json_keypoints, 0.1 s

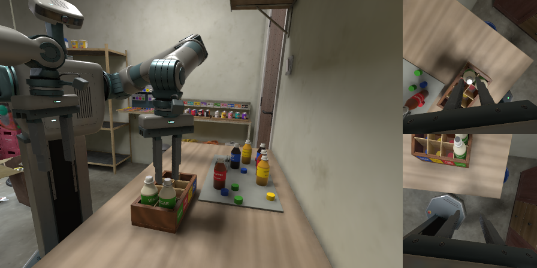R 410 -156 978, 0 0 -100, 40 -92 0, 60. L 630 16 942, 0 0 -100, -37 -93 0, 35. Base. Camera 978 -325 1180, -56 79 -24, 81 59 4
{"right": {"points": [409.9, -155.7, 1098.4, 394.3, -119.0, 978.4, 426.1, -192.2, 978.4]}, "left": {"points": [630.0, 16.1, 1061.9, 619.9, -9.8, 941.9, 640.0, 41.5, 941.8]}, "base": [0.0, 0.0, 0.000]}

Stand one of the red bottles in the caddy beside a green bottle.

{"right": {"points": [409.6, -156.0, 1098.5, 394.1, -119.4, 978.5, 425.9, -192.5, 978.5]}, "left": {"points": [631.7, 42.6, 1093.9, 621.7, 16.9, 973.9, 641.9, 68.2, 973.9]}, "base": [0.0, -0.1, 0.000]}
